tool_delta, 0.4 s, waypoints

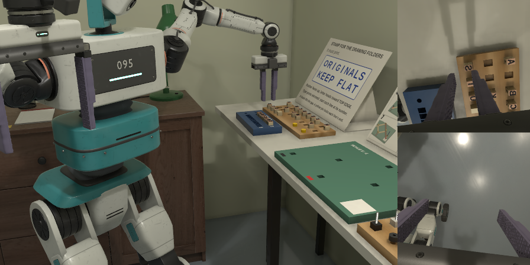R -240 212 633, 0 100 0, -70 0 -71, 128. L 260 435 1645, 0 100 0, 98 0 21, 30. Base. Camera 500, -1 33 94, 100 3 0

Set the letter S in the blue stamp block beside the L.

R500500500 L515512509500501499500 B500500500
